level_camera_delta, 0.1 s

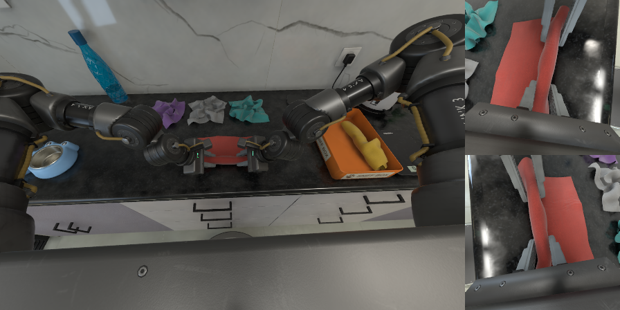R 30 494 311, -52 80 30, -4 -38 92, 26. L -77 495 308, 48 80 35, 4 38 -93, 26. Base. Head -3 56. Camera 526, 0 83 56, 100 0 0

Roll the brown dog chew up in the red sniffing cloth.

R499501501493499500496 L500500501493499499496 B500500500
